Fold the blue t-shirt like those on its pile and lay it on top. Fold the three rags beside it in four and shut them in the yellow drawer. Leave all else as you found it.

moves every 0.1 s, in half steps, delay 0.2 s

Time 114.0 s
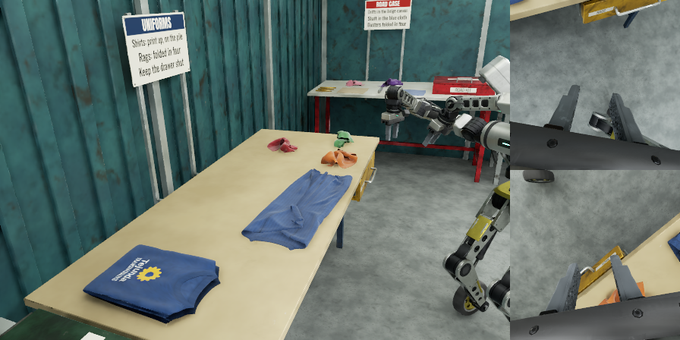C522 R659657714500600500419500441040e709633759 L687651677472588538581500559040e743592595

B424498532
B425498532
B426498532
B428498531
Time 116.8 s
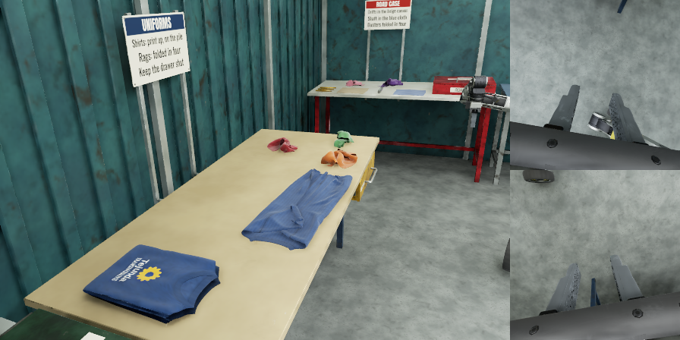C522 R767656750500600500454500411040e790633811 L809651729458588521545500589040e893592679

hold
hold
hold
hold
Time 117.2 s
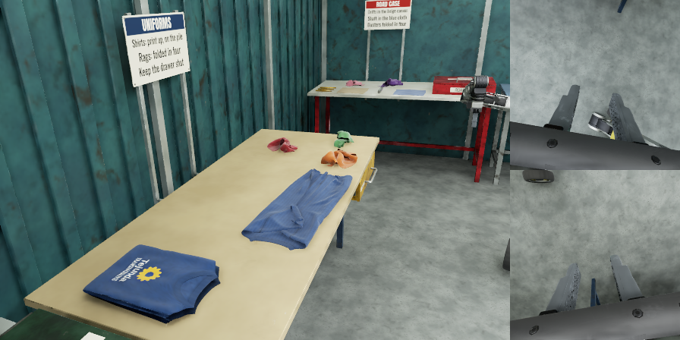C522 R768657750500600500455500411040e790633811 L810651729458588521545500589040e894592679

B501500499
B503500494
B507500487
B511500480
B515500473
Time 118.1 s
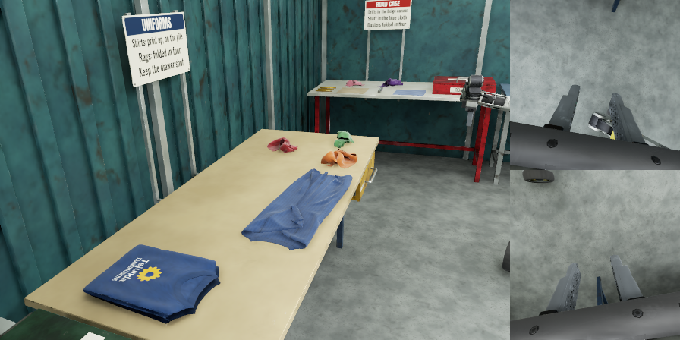C522 R764656758500600500446500416040e792633817 L804651733460588525554500584040e880592674

B531498442
B534498437
B537498432
R500500502 B539498428
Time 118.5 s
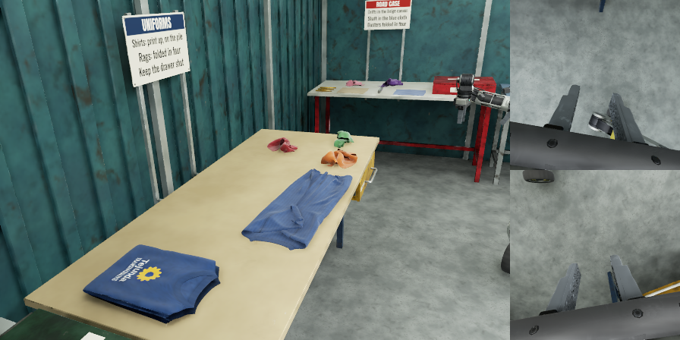C522 R759656771500600500433500426040e796633826 L794651741465588531567500574040e858593670

B540497425
B542496422
B543496419
B545497417
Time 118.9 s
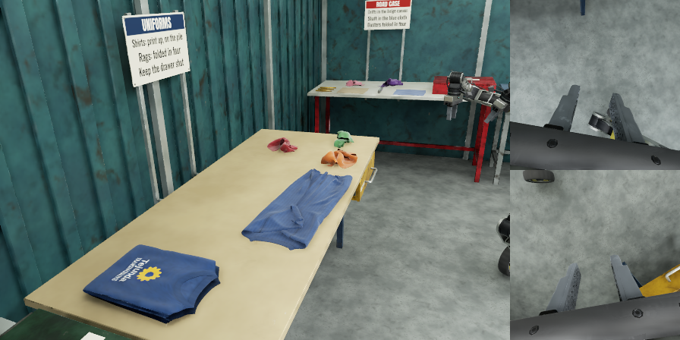C522 R755656791500600500418500442040e804633836 L783651753472588538581500558040e830593671

B545497416
B545497416
B545496416
L502500502 B545496416
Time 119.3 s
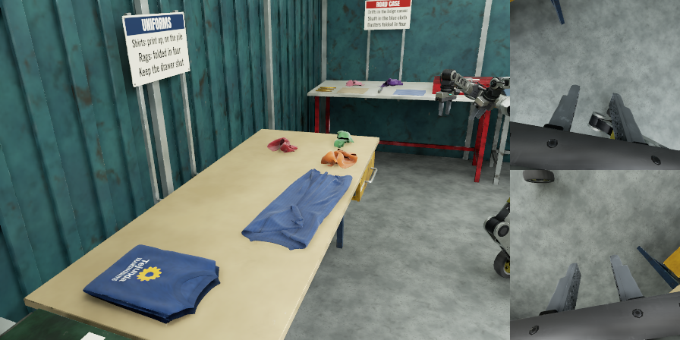C522 R756656813500600500407500464040e815633844 L774651770483588544593500536040e798593678

B545497417
B544497419
B542497422
B541497425
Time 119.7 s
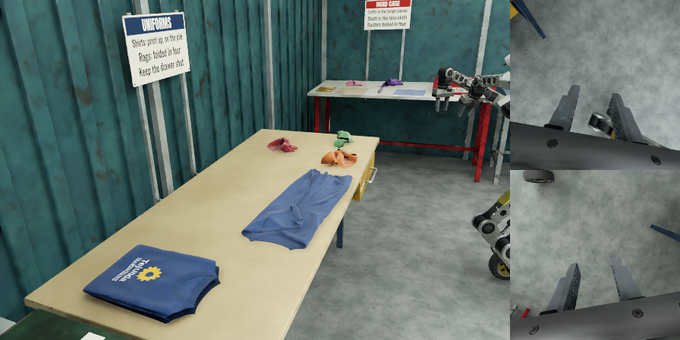C522 R763656835500600500401500489040e828633850 L770651788494588547599500511040e770593693

L500500500 B539497428
B537498432
B534498437
R500500500 B531498442
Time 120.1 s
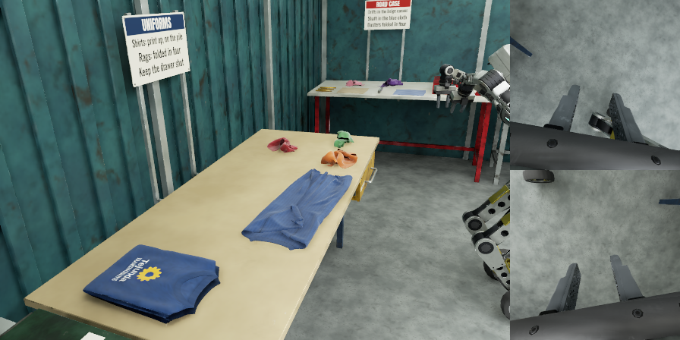C522 R774656852500600500401500511040e840633853 L769651805505588547599500489040e749593712

B528498447
L500500500 B525499452
B522500459
B519500466
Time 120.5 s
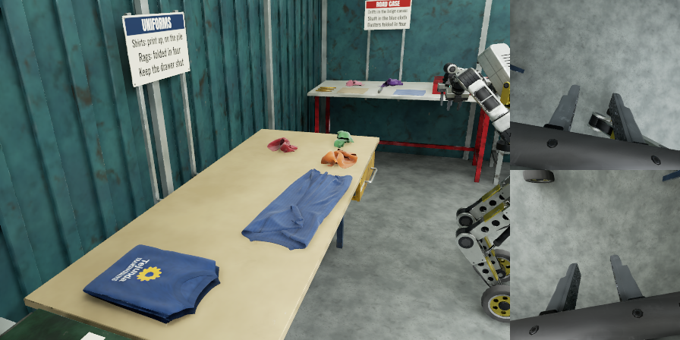C522 R784657863500600500404500528040e849633853 L772651818513588545596500472040e737593729

R498500498 B515500472
B511500479
L500500498 B507500486
L498500498
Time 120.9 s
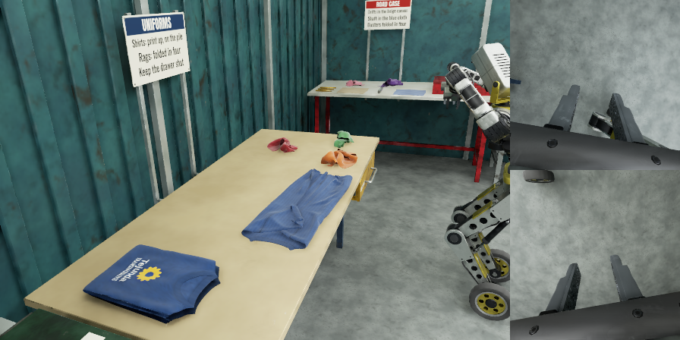C522 R791657869500600500407500537040e854633852 L774651825517588544593500463040e731593738

R498500500
hold
R500500500
hold
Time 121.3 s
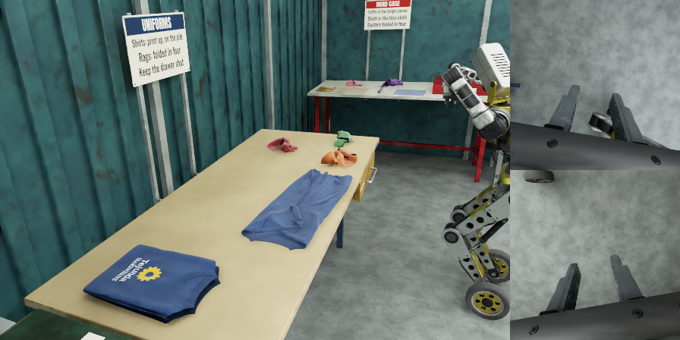C522 R792656869500600500408500539040e854633852 L775651826518588544592500461040e731593739

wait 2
B501500502
B504500508
B508500515
B512500522
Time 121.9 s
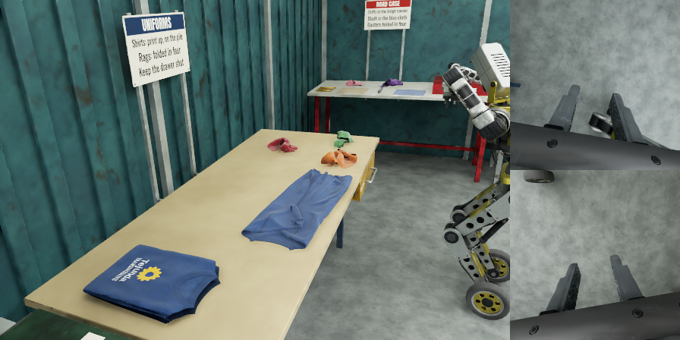C522 R790656870500600500408500538040e853633853 L773651826517588544593500462040e730593739

R498500500 B516500528
R498500500 L498500500 B520501535
B523501542
B526501548
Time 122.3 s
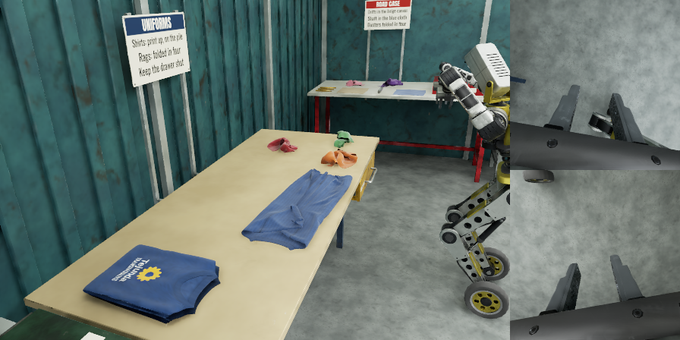C522 R773656872500600500405500530040e837633860 L760651827514588545595500470040e724593737

R498500500 B529501553
B532502559
L498500498 B534502564
B537503568
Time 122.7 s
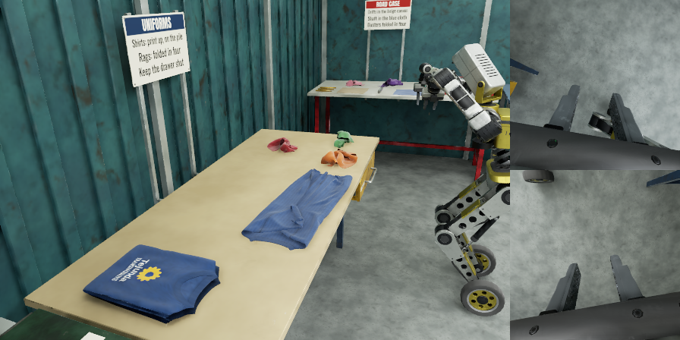C522 R741657872500600500401500515040e805633870 L735651825507588547599500485040e714593730

R500500498 B539503572
B541503576
B543503579
B544503581
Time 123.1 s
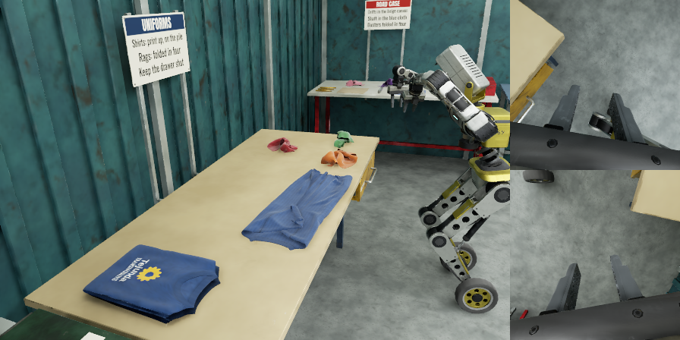C522 R697657863500600500400500493040e761633876 L701651817496588547600500507040e701593719

B545503583
B545504584
B546504584
B546504584
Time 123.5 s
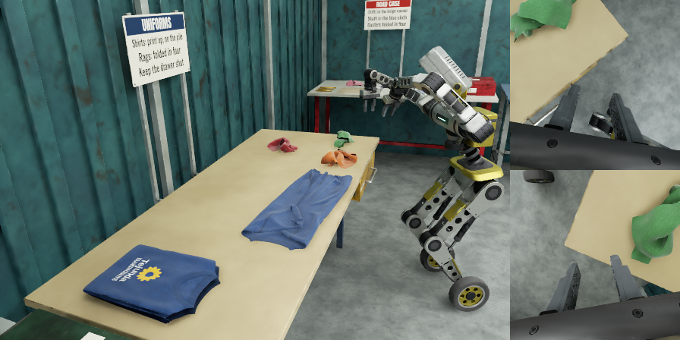C522 R651657842500600500405501469040e709633870 L666651798485588545595500531040e690593704

B546503584
B545503583
B544503581
B542503579
